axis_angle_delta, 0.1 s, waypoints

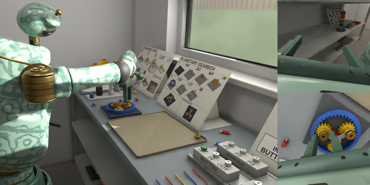R 589 74 827, 0 0 -100, -80 -59 0, 33. L 232 310 607, 69 -72 -7, -71 -66 -25, 110. Base. Camera 24 -1100 1276, 45 84 -30, 88 -47 1

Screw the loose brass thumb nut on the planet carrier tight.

right position: 0.1 0.0 0.1; rotation: 0.00 0.00 1.00 35.6
left position: 0.0 0.0 0.0; rotation: 0.99 0.04 0.14 0.3
base: 0.0 0.0 0.0
